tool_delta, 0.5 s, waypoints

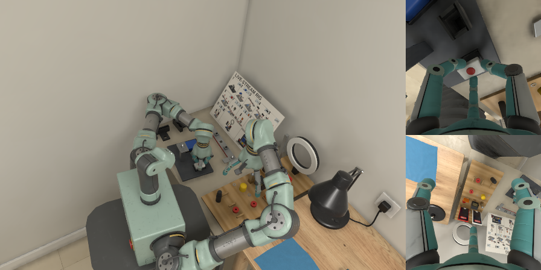R 220 966 702, 0 100 0, -36 0 93, 142, tips 0 -82 147, 71 41 147, -71 41 147. L 64 1291 1005, -1 100 0, 92 1 39, 33, tips 0 24 146, 21 -12 146, -22 -12 146. Base. Camera 1340, 4 73 68, 100 -6 0

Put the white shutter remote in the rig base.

R500500500t500500500 L505503511497501500486t500491497i486507494m513507494 B500500500
